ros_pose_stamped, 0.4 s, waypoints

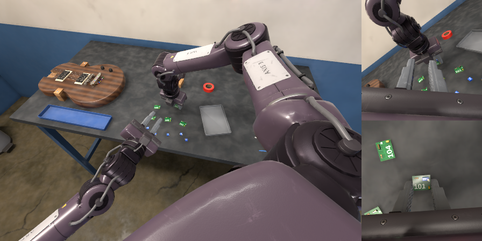R 576 -395 865, 12 -28 -95, -91 -40 0, 29. L 450 -208 1034, 51 -85 -15, -72 -32 -62, 23. Camera 115 -49 1492, 48 -38 -79, -63 -78 0
right_pose: {position: {x: 0.5760, y: -0.3954, z: 0.8646}, orientation: {x: 0.827, y: -0.539, z: 0.131, w: 0.086}}
right_gripper: {position: 0.0289}
left_pose: {position: {x: 0.4505, y: -0.2078, z: 1.0336}, orientation: {x: 0.498, y: -0.573, z: 0.641, w: 0.113}}
left_gripper: {position: 0.0226}

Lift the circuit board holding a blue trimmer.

right_pose: {position: {x: 0.5752, y: -0.3882, z: 0.8912}, orientation: {x: 0.861, y: -0.491, z: 0.116, w: 0.066}}
right_gripper: {position: 0.0000}
left_pose: {position: {x: 0.4592, y: -0.2069, z: 1.0314}, orientation: {x: 0.501, y: -0.581, z: 0.627, w: 0.139}}
